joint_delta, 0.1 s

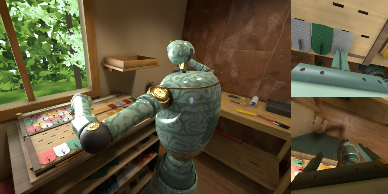R joints 153 90 -115 121 -137 150 -148, 337 -431 240, 0 1 -100, -86 -50 -1, 110. L joints 127 102 -120 119 -133 113 -17, 323 486 69, -5 1 -100, 1 -100 -1, 3. Torso joints 285. Base. Camera -266 687 567, 62 -68 -40, -72 -69 6

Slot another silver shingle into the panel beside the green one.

L499497500497503502498521 B500500500
